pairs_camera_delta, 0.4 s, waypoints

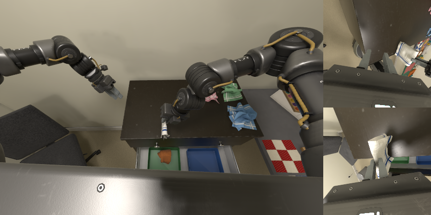R 18 62 587, -37 43 82, 93 17 33, 10. L -234 -58 657, 48 60 64, 83 -6 -56, 35. Base. Camera 1050, 0 -54 -84

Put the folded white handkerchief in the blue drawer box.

R: position x=+1 y=+103 z=-40 rotation rx=+0.7 ry=-7.6 rz=+3.2 grip=-10 | L: position x=+0 y=+1 z=+0 | base forward=+0 left=+0 turn_left=+0.0
